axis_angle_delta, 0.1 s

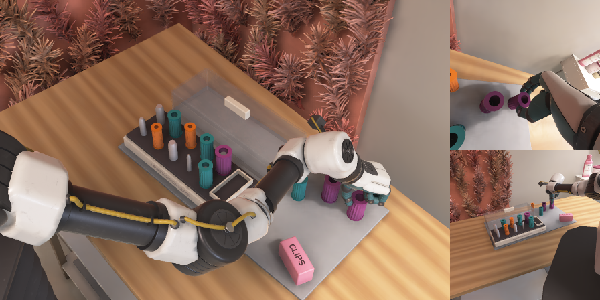R 350 -741 887, 0 0 -100, 33 -94 0, 31, tips 15 23 124, 24 68 126, 6 69 126, -10 40 65, -21 40 59. Base. Camera -393 -491 1875, 66 3 -75, 5 -100 1

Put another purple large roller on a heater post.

position: 0.0 0.0 0.9; rotation: 0.18 0.06 0.98 0.3; gripper: 1.4; thumb: 0.2 2.0 -0.6; index: -0.1 -1.0 -0.3; middle: 0.0 -0.9 -0.4; ring: 0.0 0.0 -0.2; little: 0.1 0.0 -0.2
base: 0.0 0.0 0.0
